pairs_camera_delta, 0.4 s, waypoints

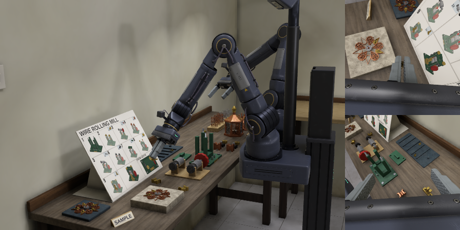R 232 -100 2201, -64 71 -30, -50 -9 86, 110. L -76 160 1679, -51 81 -27, -65 -17 74, 5. Camera 670, -2 -98 -22

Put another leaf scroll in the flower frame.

R: position x=+0 y=+0 z=+0 rotation rx=+0.0 ry=+0.0 rz=+0.1 | L: position x=+31 y=+68 z=-65 rotation rx=-2.1 ry=-24.8 rz=-4.6 grip=+1
